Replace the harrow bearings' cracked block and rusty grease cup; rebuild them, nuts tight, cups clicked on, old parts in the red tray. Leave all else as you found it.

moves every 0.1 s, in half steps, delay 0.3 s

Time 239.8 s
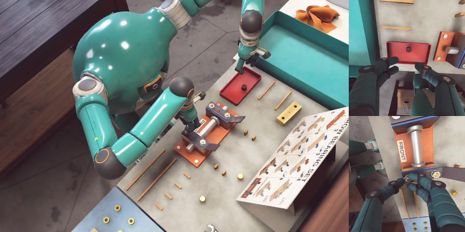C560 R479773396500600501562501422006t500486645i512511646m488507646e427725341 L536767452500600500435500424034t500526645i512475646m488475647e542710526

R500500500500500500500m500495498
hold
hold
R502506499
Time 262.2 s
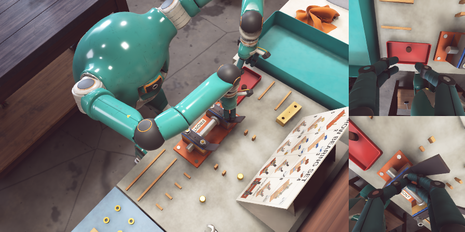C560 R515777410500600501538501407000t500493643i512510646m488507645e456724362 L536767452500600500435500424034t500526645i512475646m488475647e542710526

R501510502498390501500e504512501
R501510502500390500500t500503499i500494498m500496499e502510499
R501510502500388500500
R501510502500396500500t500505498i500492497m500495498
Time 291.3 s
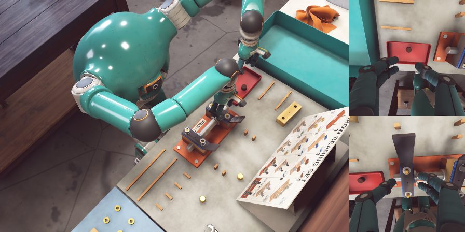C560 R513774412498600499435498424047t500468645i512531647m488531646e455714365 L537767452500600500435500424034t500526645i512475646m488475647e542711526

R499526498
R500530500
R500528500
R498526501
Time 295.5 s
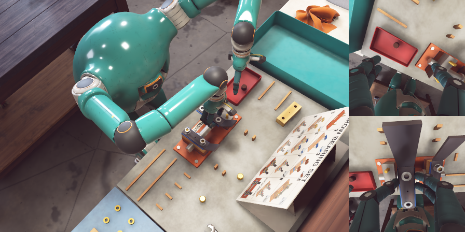C560 R502769399499600499435498424030t500476645i512523647m488523646e442713354 L526767437500600500490500400114t500565646i512435647m488435647e542703509

R462496456 L449502429500414500500e481486418
R461498454 L455508435500422500500t500499500
R464498455 L471522457500448500500
R464498455 L484530478498472501500
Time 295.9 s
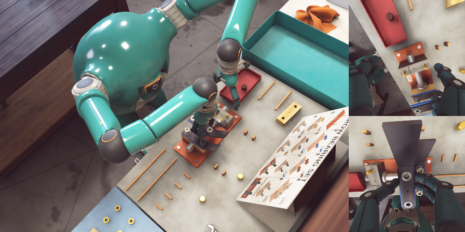C560 R494769389499600499435498424030t500476645i512523647m488523646e432713348 L514767421500600500554500416117t500568645i512434646m488434647e537698490

R464498455 L494522494498488501500
R465496457
R464496455
R461498454 L500500500
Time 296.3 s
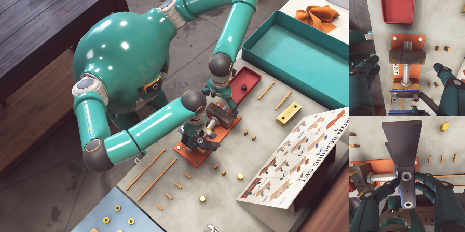C560 R486769379499600499435498424030t500476645i512523647m488523646e421715343 L510772414500600500575501434116t500567645i512434646m488434647e535698482

R464498455
R464498455
R464498455e447500492
R463498453
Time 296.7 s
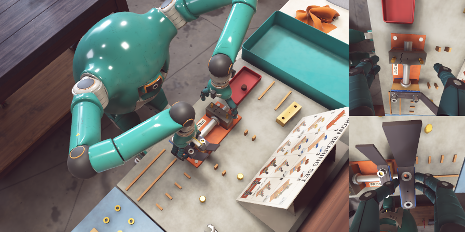C560 R478769370498600499435498424030t500476645i512523647m488523646e410716339 L510772414500600500575500434116t500567645i512434646m488434647e535698483

R464496455
R464496455
R464498455
R465498457
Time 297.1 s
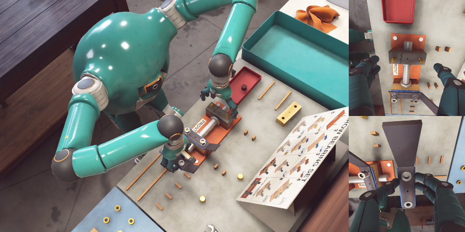C560 R470769360498600499435498424030t500476645i512523647m488523646e399717338 L510772414499600500575500434116t500567645i512434646m488434647e535698483

R469498464
R478498473
R489498487 L500500500
hold
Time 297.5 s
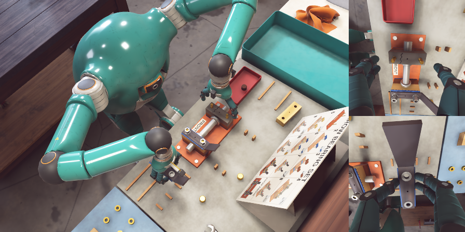C560 R463768351498600499435498424030t500476645i512523647m488523646e390719338 L510772414499600500575500434116t500567645i512434646m488434647e535698483

hold
L499520498
R500498500 L499538498
L500542500
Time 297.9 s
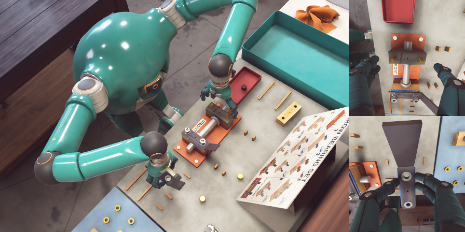C560 R461768349498600499435498424030t500476645i512523647m488523646e388719338 L510772414499600500575500434116t500567645i512434646m488434647e535698482

R500498500499500498500 L500536500
L500532500
L498526501
L498514501
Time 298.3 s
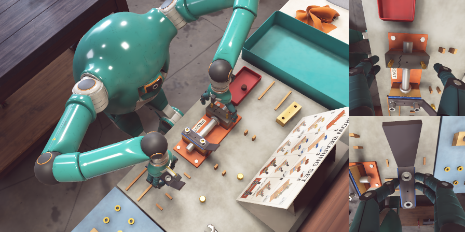C560 R461768349498600498435498424030t500476645i512523647m488523646e388719338 L510780414500600500575500433116t500567645i512434646m488434647e537701480

L500504500
hold
hold
Lt500496500i500505500m500504500
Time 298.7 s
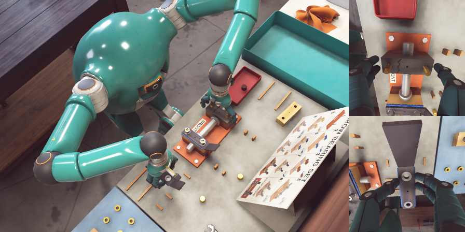C560 R461768349499600498435498424030t500476645i512523647m488523646e388719338 L510784414500600500575500434116t500567645i512434646m488434647e537703479

Lt500495500i500506500m500505500
Lm500505500
Lt500497500i500505500m500505500
Lt500498500i500506500m500505500
Lt500498500i500506500m500505500
Lt500497500i500506500m500505500
Lt500500501i500502500m500501500
L500500500t500493501i500506501m500505501
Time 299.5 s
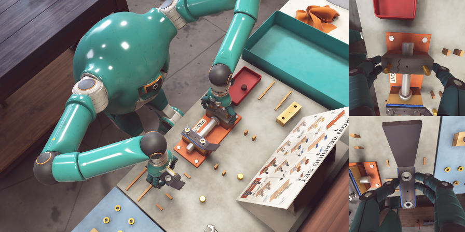C560 R461768349499600498435498424030t500476645i512523647m488523646e388719338 L510784414500600500575500434103t500562645i512442646m488442647e537703479

Lt500486502i500511501m500510501
L500498500t500481501i500515501m500514501
L500484500i500515501
L500470500t500481501i500517501m500516501
Rt500523491i500480492m500482493 L500462500e491480509
L502462499
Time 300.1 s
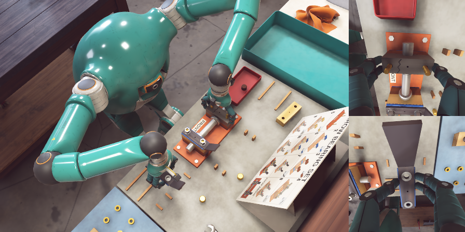C560 R461768349499600498435498424030t500476645i512523647m488523646e388719338 L509783414500600500575500434099t500560646i512444646m488444647e537702480

L502460499
L502462499
L502464499
L502470499
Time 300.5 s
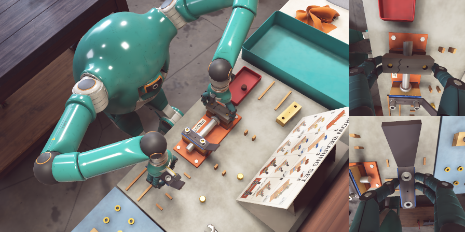C560 R461768349499600498435498424030t500476645i512523647m488523646e388719338 L509775414499600500575500434099t500560646i512444646m488444647e535699482

L500482500
hold
hold
hold
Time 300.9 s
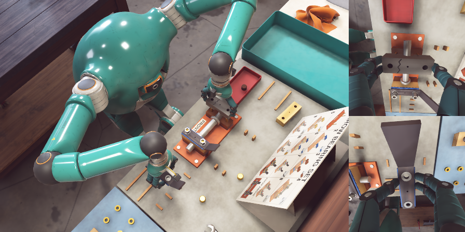C560 R461768349499600498435498424030t500476645i512523646m488523646e388719338 L510768414499600500575500434099t500560646i512444646m488444647e535697483

L508494516500516500500
L516490535500536500500
L527502561500560500500
L535520579500580500500e530526578
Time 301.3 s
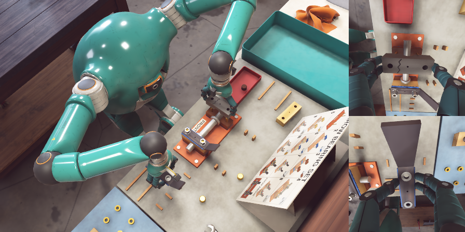C560 R461769349499600498435498424030t500476645i512523646m488523646e388719338 L510768415499600500572500430099t500560646i512444646m488444647e535697484

L540528588500590500500e530534589
L540528588500594500500e525538593
R500498500 L541528590502594499500e517540595
L541528590502594499500e509540596
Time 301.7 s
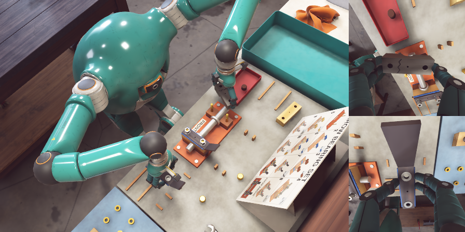C560 R461768349499600498435498424030t500476645i512523646m488523646e387719338 L518771430500600500525500403099t500560646i512444646m488444647e541703500

L536526583502586499500e501538590
L530524572502576499500e494532578
L522528552503554501500
L513528527501532502500
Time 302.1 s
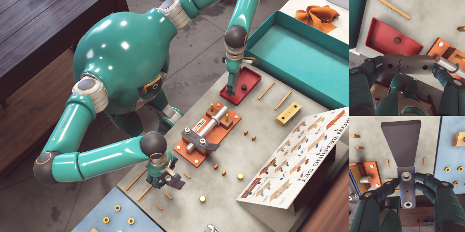C560 R461768349499600498435498424030t500476645i512523646m488523646e388719338 L526777449500600500459500409099t500560646i512444646m488444647e544711521

L506518511500514500500
L501506504
hold
hold
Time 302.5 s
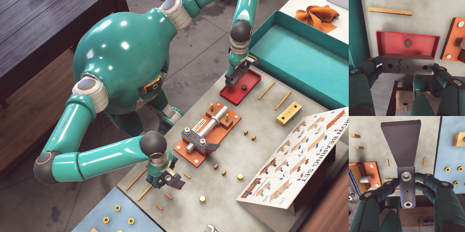C560 R461768349499600498435498424030t500476645i512523646m488523646e388719338 L530782457500600500435500424099t500560646i512444646m488444647e543716529

L502514499500502500500
L504530499
L504536499500502500500
L502534499
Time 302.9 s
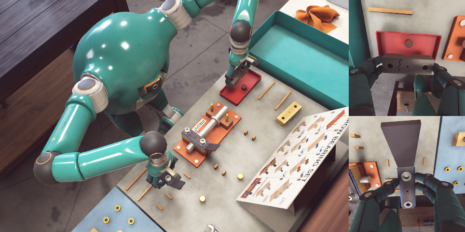C560 R461768349499600498435498424030t500476645i512523646m488523646e388719338 L530783457500600500434500425099t500560646i512444646m488444647e544716529

L500530500
L498524501
L498518501
L500516500
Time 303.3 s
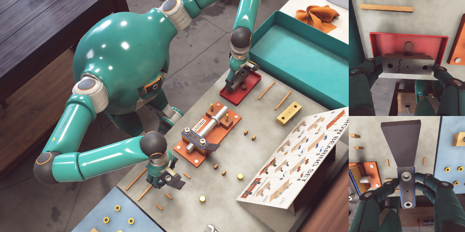C560 R461768349499600498435498424030t500476645i512523646m488523646e388719338 L530791456500600501434501425099t500560646i512444646m488444647e545719528

L500510500
hold
hold
L500502500
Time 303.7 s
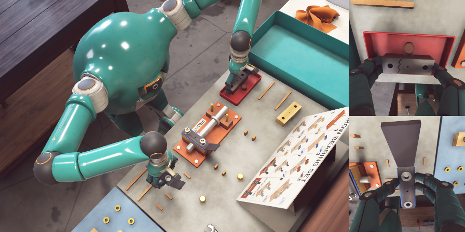C560 R461768349499600498435498424030t500476645i512523646m488523646e388719338 L530794456500600501434501425099t500560646i512444646m488444647e546720527

L500504500
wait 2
Lt500490501i500508501m500508501
Lt500501500i500500501m500500501
Lt500502500i500498500m500498500
Lt500503500i500497500m500497500
Lt500503500i500497500m500497500
L500500500t500506500i500492500m500493500
Li500492500m500493500
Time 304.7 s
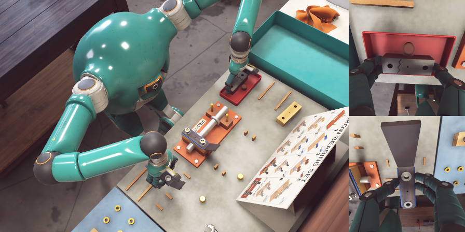C560 R461768349499600498435498424030t500476645i512523646m488523646e388720338 L530795456500600500434501425103t500562646i512442647m488442647e546720527

Lt500503500m500494500
hold
hold
hold
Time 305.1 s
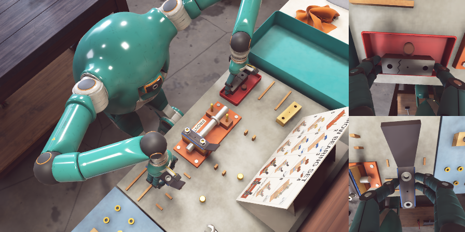C560 R461768349499600498435498424030t500476645i512523646m488523646e388719338 L530795456500600500434501425116t500568645i512435647m488436647e546720527

hold
L500490500
L500474500
L505462496e492482503
L514456491
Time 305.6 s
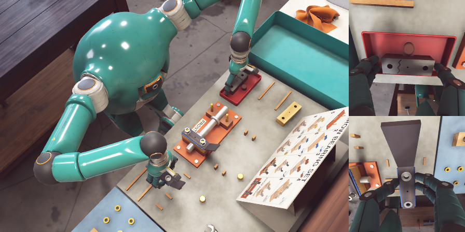C560 R461768349499600498435498424030t500476645i512523646m488523646e388719338 L530794456500600500434501425118t500568645i512433647m488433647e546720527

L530464475500502500500
L553480457500504500500
L571488440500504500500
L579490433500506500500
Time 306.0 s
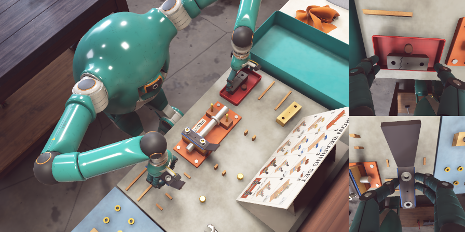C560 R461768349499600498435498424030t500476645i512523646m488523646e388719338 L533786454500600500433500425118t500568645i512433647m488433647e545717526

L583490432500506500500e511496433
L583490432500504500500
L582488430499504498500
L584490430499506498500
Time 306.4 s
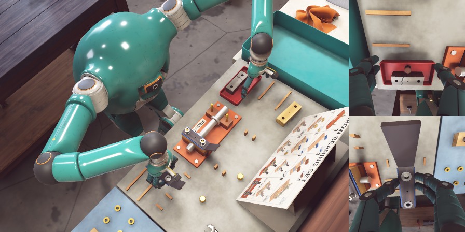C560 R461768349499600498435498424030t500476645i512523646m488523646e388719338 L550783440499600501430500428118t500568645i512433647m488433647e548717513

L580492435499506498500
L573494440499504498500
L558506453499504498500
L537524471
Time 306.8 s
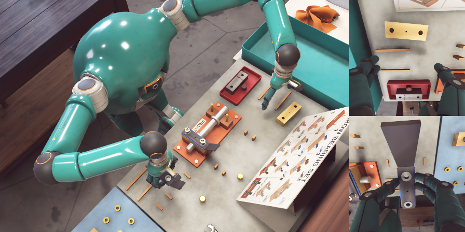C560 R461768349499600498435498424030t500476645i512523646m488523646e388719338 L567781425499600501428500431118t500568645i512433647m488433647e549719496

L518528485
L507514496
hold
hold
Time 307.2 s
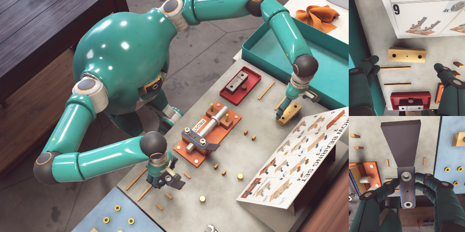C560 R461768349499600498435498424030t500476645i512523646m488523646e388719338 L576784417499600501426500432118t500568645i512433647m488433647e548724486

L498516501e499500504
L498532501e502506499
L498536501
L499532498
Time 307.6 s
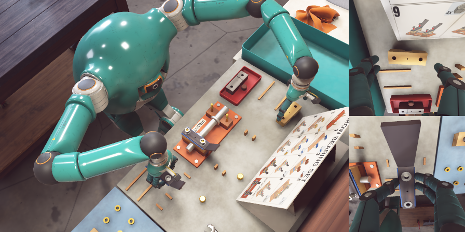C560 R461768349499600498435498424030t500476645i512523646m488523646e388720338 L576786417500600500427500432118t500568645i512433647m488433647e548724486

L500530500
L500524500498500501500
Rt500522492i500481493m500481493 L500514500
hold
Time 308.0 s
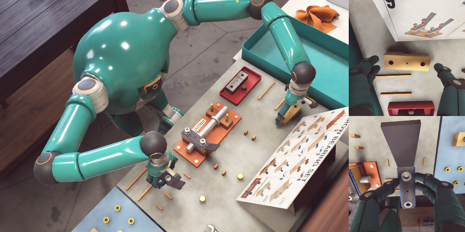C560 R461768349499600498435498424030t500476645i512523646m488523646e388720338 L576793417500600500426500432118t500568645i512433647m488433647e549726486

hold
Lt500494500i500504500m500503500
Lt500493500i500505500m500504500
hold
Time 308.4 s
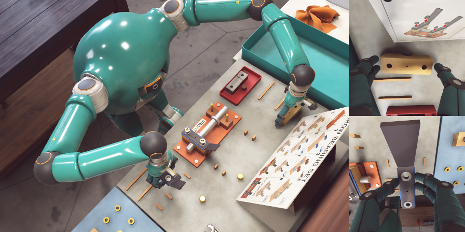C560 R461768349499600498435498424030t500476645i512523646m488523646e388720338 L576795417500600500426500432118t500568645i512433647m488433647e549727486

Li500504500m500504500
Li500504500m500504500
Lt500499500i500505500
Lt500498500i500505500m500504500
Lt500497500i500501500m500504500
Lt500501500i500499500
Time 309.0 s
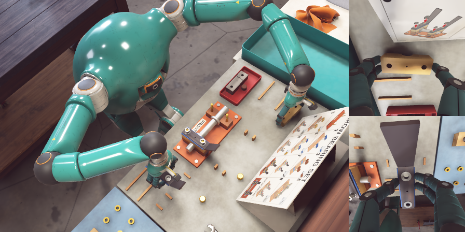C560 R461768349499600498435498424030t500476645i512523646m488523646e388720338 L576795417500600500426500432103t500561645i512442647m488441647e549727486

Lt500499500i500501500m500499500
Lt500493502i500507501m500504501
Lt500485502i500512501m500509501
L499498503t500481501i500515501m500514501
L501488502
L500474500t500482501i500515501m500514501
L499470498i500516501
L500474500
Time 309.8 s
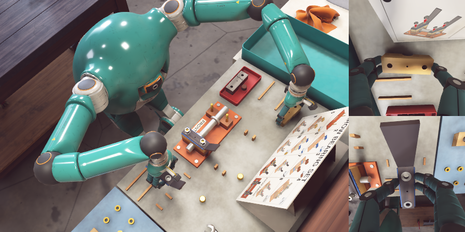C560 R461768349499600498435498424030t500476645i512523646m488523646e388720338 L576794417500600500427500432099t500559646i512443647m488443647e549727486

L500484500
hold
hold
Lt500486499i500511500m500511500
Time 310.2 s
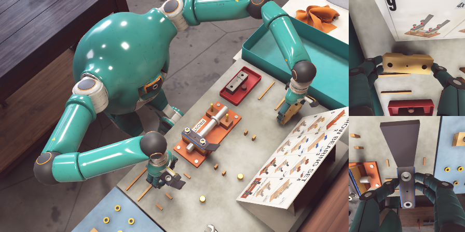C560 R461768349499600498435498424030t500476645i512523646m488523646e388720338 L576789417500600500426500432099t500559646i512443647m488443647e549725486

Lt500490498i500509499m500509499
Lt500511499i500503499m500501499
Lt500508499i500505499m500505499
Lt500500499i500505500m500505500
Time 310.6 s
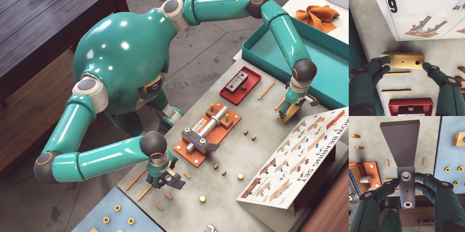C560 R461768349499600498435498424030t500476645i512523646m488523646e388720338 L576788417500600500426500432064t500540647i512459648m488458648e549725486

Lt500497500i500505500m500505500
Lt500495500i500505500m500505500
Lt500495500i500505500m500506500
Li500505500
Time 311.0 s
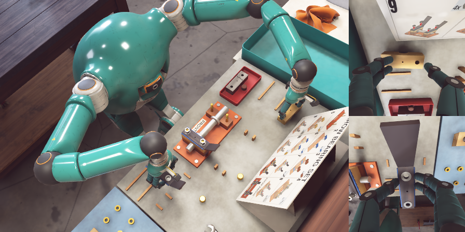C560 R461768349499600498435498424030t500476645i512523646m488523646e388720338 L576788417500600500426500432062t500543645i512465647m488463647e549725486

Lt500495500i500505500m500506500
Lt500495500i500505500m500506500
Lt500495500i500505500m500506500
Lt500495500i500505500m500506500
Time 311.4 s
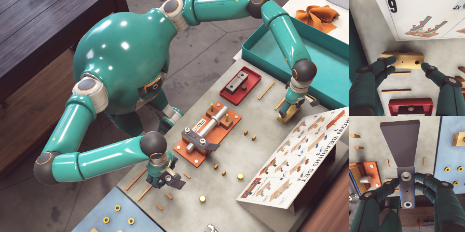C560 R461768349499600498435498424030t500476645i512523646m488523646e388720338 L576788417500600500426500432051t500538646i512471647m488469647e549725486

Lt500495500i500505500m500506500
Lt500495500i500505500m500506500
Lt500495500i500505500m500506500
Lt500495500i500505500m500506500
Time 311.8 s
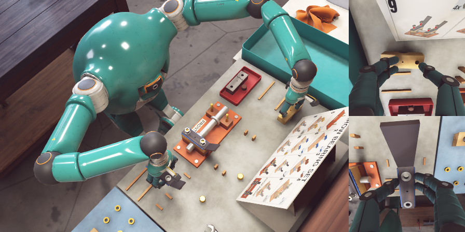C560 R461768349499600498435498424030t500476645i512523646m488523646e388720338 L576788417500600500426500432040t500532646i512476647m488476647e549725486

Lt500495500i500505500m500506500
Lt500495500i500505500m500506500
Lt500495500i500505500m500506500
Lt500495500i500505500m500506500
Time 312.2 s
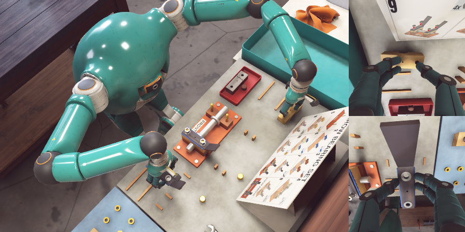C560 R461768349499600498435498424030t500476645i512523646m488523646e388720338 L576788417500600500426500432028t500527646i512482647m488482647e549725486

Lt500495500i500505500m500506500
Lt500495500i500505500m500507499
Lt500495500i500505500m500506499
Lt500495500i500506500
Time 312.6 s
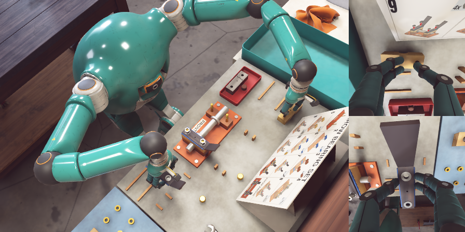C560 R461768349499600498435498424030t500476645i512523646m488523646e388720338 L576788417500600500426500432016t500521646i512487647m488489647e549725486

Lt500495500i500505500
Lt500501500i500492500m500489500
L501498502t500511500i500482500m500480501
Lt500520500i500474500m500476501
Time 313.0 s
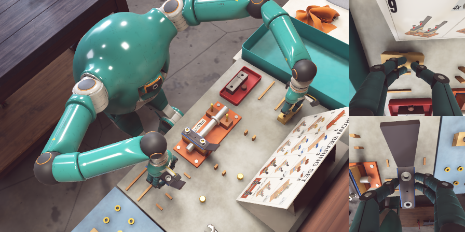C560 R461768349499600498435498424030t500476645i512523646m488523646e388720338 L576788417500600500426500432004t500515646i512493647m488495646e549725486

L501498502t500526500i500471500m500473500
L501496502t500528500i500472500m500472500
L503496501t500528499i500470499m500469499
L503496501t500528499i500473499m500472499
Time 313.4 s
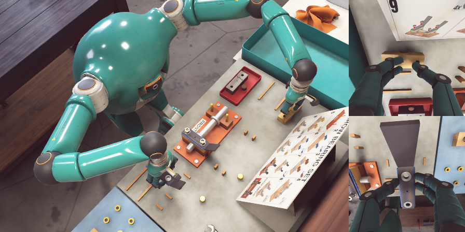C560 R461768349499600498435498424030t500476645i512523646m488523646e388720338 L576788417500600500426500432034t500527646i512476647m488476647e549725486

L501498502i500478499m500478499
L501498504t500512500
L501498504t500505500m500493500
L501496502500498500500
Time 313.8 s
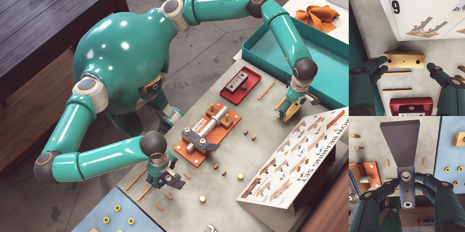C560 R461768349499600498435498424030t500476645i512523646m488523646e388720338 L577787418500600500426499432101t500560646i512442647m488443647e549724487

L501496502m500499500
hold
L503498503
hold
